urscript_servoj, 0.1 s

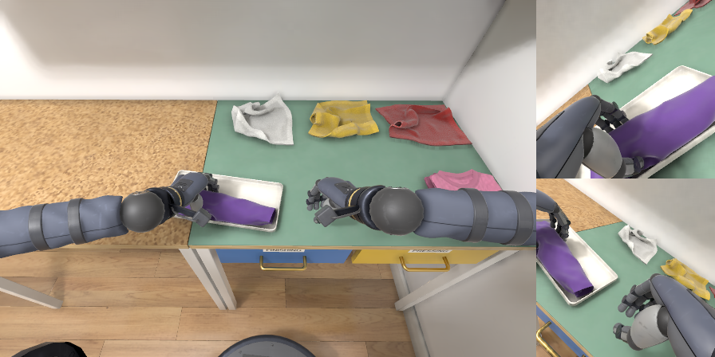R joints 75 50 -102 130 -153 55 -96, 438 -75 887, 1 22 -97, 94 33 9, 17, tips 15 31 125, 21 63 126, 4 63 125, -13 63 122, -27 65 110. L joints 49 63 -84 124 9 -49 79, 478 189 837, 20 -14 -97, -96 18 -22, 49, tips 17 -13 124, 20 -77 125, 4 -78 125, -13 -76 121, -28 -72 109. Torso joints 696. Base. Head 5 52. Camera 125 7 1400, 61 5 -79, 9 -100 0
servoj([1.3129, 0.8707, -1.7831, 2.2677, -2.6678, 0.9581, -1.6693]) # right
rq_move(211) # right
set_thumb([0.015, 0.031, 0.125]) # right
set_index([0.021, 0.063, 0.126]) # right
set_middle([0.004, 0.063, 0.125]) # right
set_ring([-0.013, 0.063, 0.122]) # right
set_little([-0.027, 0.065, 0.110]) # right
servoj([0.8561, 1.1005, -1.4582, 2.1680, 0.1511, -0.8576, 1.3855]) # left
rq_move(124) # left
set_thumb([0.017, -0.013, 0.124]) # left
set_index([0.020, -0.077, 0.125]) # left
set_middle([0.004, -0.078, 0.125]) # left
set_ring([-0.013, -0.076, 0.121]) # left
set_little([-0.028, -0.072, 0.109]) # left
set_torso([0.696])
set_base([0.000, 0.000, 0.0000])
set_head([0.0863, 0.9064])

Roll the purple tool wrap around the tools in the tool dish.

rq_move(213) # right
set_index([0.021, 0.062, 0.126]) # right
set_ring([-0.013, 0.062, 0.122]) # right
servoj([0.8850, 1.0826, -1.4644, 2.1523, 0.2231, -0.8840, 1.3486]) # left
rq_move(163) # left
set_thumb([0.018, -0.049, 0.115]) # left
set_index([0.020, -0.058, 0.121]) # left
set_middle([0.004, -0.067, 0.123]) # left
set_ring([-0.012, -0.073, 0.121]) # left
set_base([0.000, 0.000, -0.0002])
